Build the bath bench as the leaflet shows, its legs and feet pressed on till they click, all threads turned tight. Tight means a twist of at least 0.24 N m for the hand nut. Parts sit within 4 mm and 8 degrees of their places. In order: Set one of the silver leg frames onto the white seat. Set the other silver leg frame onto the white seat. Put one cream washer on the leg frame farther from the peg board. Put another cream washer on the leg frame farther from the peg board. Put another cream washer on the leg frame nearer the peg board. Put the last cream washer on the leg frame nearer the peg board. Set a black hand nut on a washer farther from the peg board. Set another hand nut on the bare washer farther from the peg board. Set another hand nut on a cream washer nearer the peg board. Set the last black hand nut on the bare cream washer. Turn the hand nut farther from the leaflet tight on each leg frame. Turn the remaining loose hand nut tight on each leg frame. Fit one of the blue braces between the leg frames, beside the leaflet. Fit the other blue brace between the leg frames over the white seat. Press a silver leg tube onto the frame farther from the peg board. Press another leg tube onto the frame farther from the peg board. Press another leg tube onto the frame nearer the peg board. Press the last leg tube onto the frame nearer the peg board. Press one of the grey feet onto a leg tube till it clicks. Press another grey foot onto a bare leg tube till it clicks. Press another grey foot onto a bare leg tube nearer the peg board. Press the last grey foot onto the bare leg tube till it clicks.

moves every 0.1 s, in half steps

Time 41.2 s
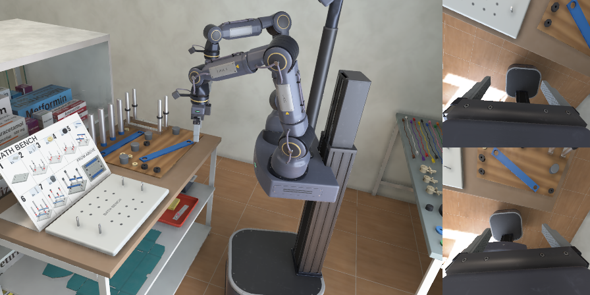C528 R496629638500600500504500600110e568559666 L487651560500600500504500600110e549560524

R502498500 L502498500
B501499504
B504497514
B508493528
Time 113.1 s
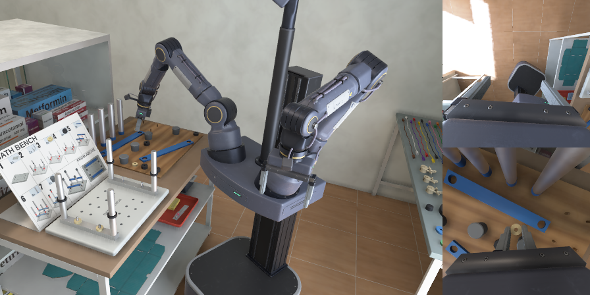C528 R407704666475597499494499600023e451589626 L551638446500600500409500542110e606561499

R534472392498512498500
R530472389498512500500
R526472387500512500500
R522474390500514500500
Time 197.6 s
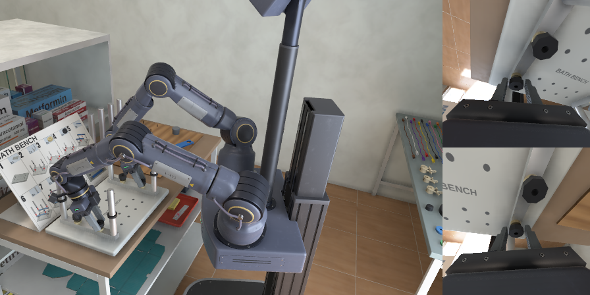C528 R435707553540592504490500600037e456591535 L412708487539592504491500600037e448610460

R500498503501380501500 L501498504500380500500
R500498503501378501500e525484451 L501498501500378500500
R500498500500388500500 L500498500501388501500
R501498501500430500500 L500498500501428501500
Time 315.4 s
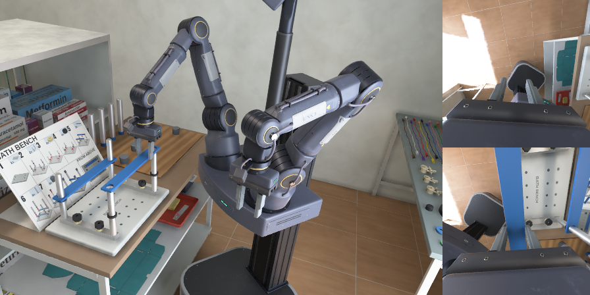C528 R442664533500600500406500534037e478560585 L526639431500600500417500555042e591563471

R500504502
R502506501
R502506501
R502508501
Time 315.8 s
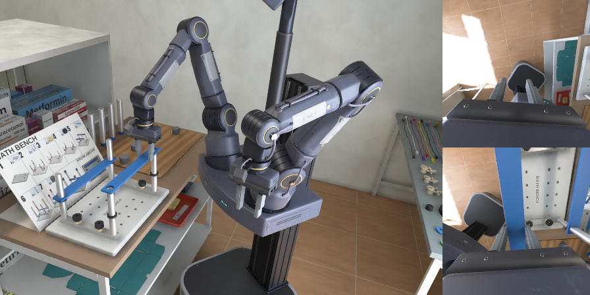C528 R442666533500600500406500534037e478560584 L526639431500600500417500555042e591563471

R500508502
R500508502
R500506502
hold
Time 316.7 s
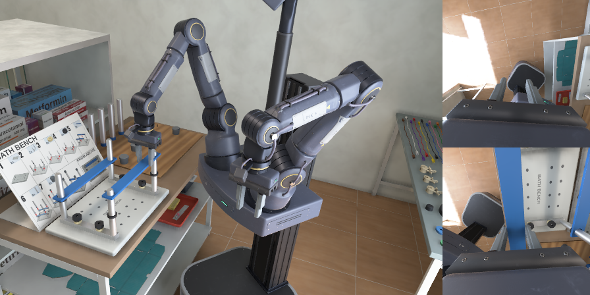C528 R442673533500600500406500534037e474561580 L526639431500600500417500555042e591563471

R500562500
R500562502
R500560502
R500544502
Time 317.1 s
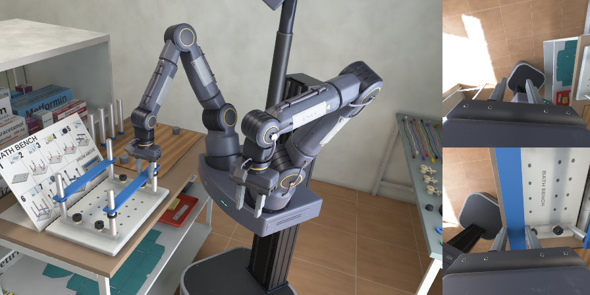C528 R442686533500600500406500535037e467565573 L526639431500600500417500555042e591563471

R500526502
hold
hold
hold
R502500501500500500516
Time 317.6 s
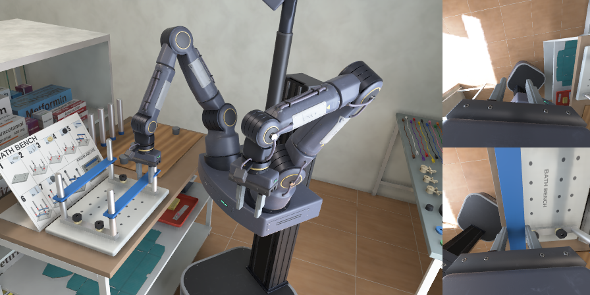C528 R442690533500600500406500535037e465566571 L526639431500600500417500555042e591563471

hold
hold
hold
hold
R500498502
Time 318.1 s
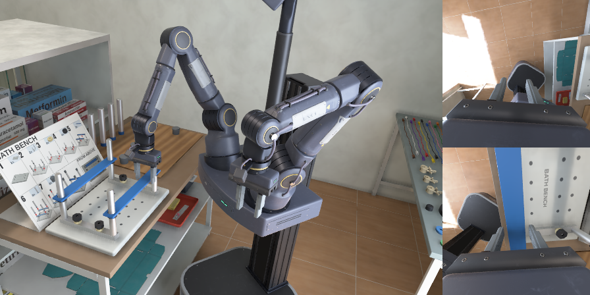C528 R442690533500600500406500535053e465567570 L526639431500600500417500555042e591563471

R500496502
R500482502
R502472501
R502476500
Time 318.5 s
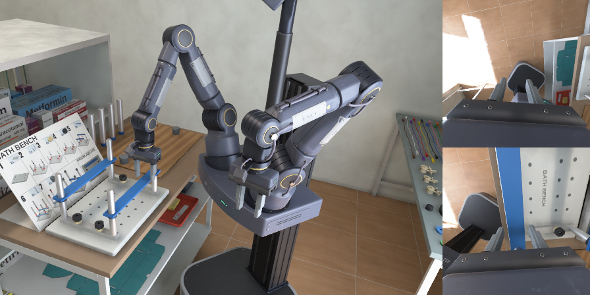C528 R442686533500600500406500535053e466565572 L526639431500600500417500555042e591563471

hold
hold
hold
R500498502
R500490502e503488497 L502488501e500490500
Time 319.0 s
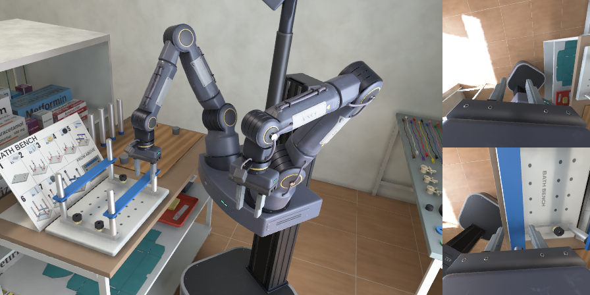C528 R442686533500600500406500535053e467565573 L526639431500600500417500555042e591563471

R500474502e503472497 L502472501e500474500
R502456501e504458499 L500456502e500460500
R502446501e505452505 L500448502e502456500
R502446501e505452505 L500446502e502456500
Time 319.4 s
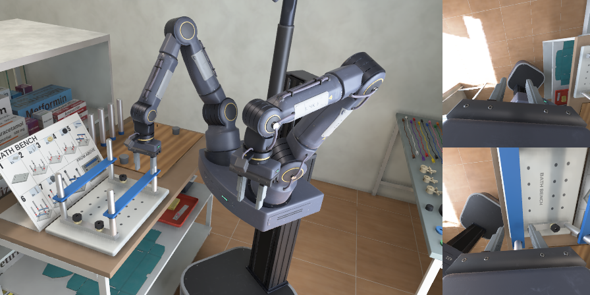C528 R442678533500600500406500535053e468557573 L526631431500600500417500555042e591556471

R500452502e503456503 L502452501e502458501
R500456502e500458500 L502456501e500458502
R500460502e498458499 L503460503e500458500
R502472501e491462490 L501472504e498456499
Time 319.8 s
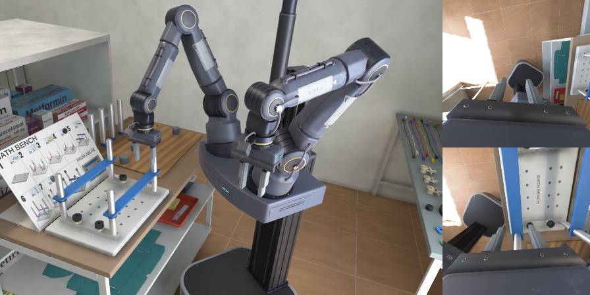C528 R442669533500600500406500535053e468549574 L526622431500600500417500555042e591547471

L500486502
hold
hold
hold
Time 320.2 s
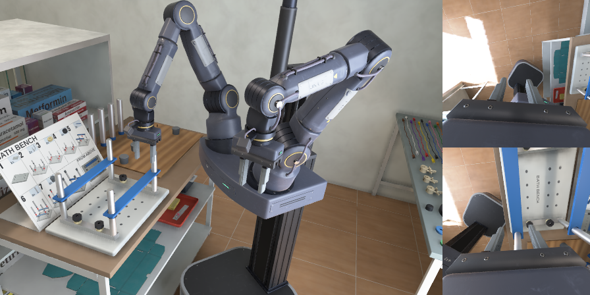C528 R442668533500600500406500535053e467546572 L526620431500600500417500555042e591544471

hold
R476490527499510502500
R450482556499520504500
R433480577497528505500
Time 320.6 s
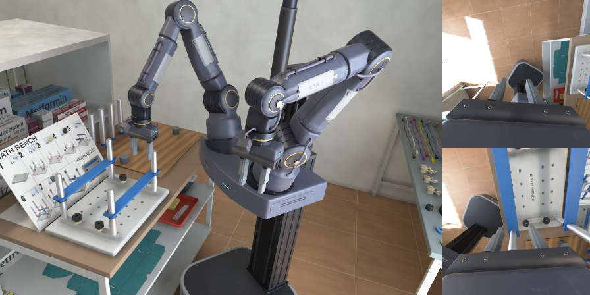C528 R437666538499600500409499541053e468545576 L526620431500600500417500555042e591544471

R429484584497532505500
R427486587497536505500
R427486587498538507500
R427486587498538507500
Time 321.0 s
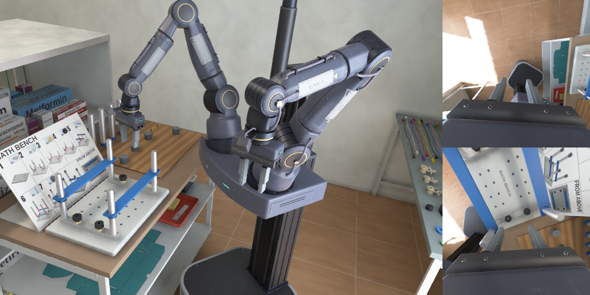C528 R422663555495600498422497562053e468546584 L526620431500600500417500555042e591544471

R427488587498538507500
R428488589498538507500
R430490590498538507500
R430490590498540507500
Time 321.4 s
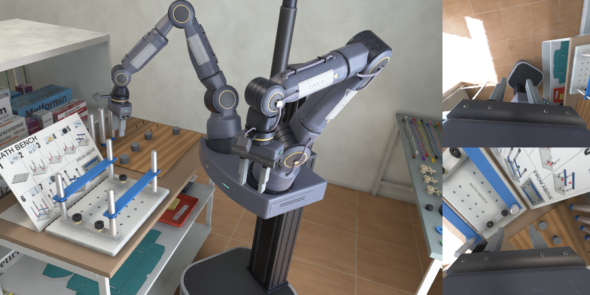C528 R407661573490599498441496581053e466547589 L526620431500600500417500555042e591544471

R432490588498538507500
R432492590498536507500
R431494592498534507500
R431496592500530506500
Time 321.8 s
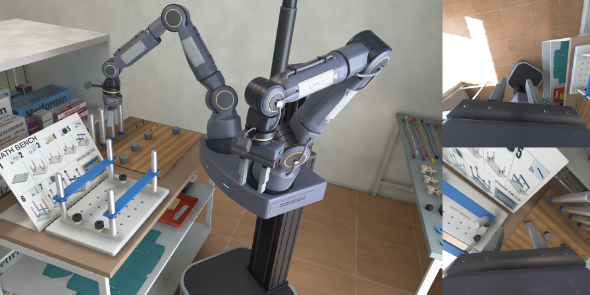C528 R392659592486599499465496594053e461551592 L526620431500600500417500555042e591544471

R432498590499528504500
R432500590499526504500
R432502590497526505500
R434506583498526507500
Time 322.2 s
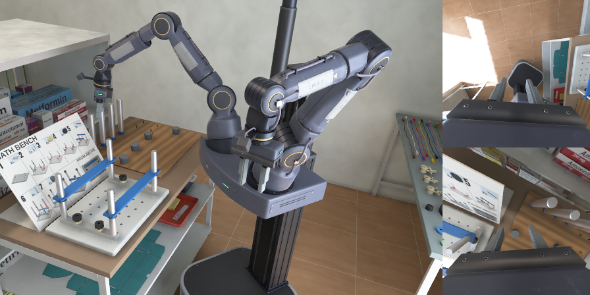C528 R377660611483599501484496599053e452560595 L526620431500600500417500555042e591544471

R439508575500528506500
R448506565500532506500
R459502556498536507500
R468498543498538507500
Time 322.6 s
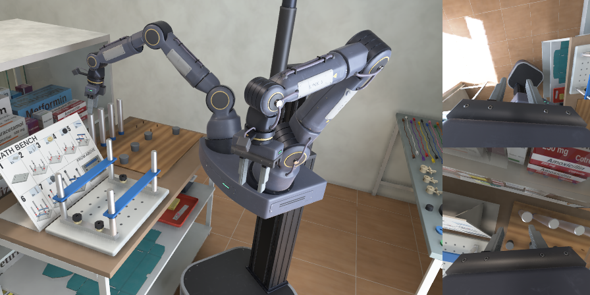C528 R366661624480598504506497600053e444569598 L526620431500600500417500555042e591544471

R473498534498536507500
R480498526498534507500
R485496520498530507500
R493496512499520504500
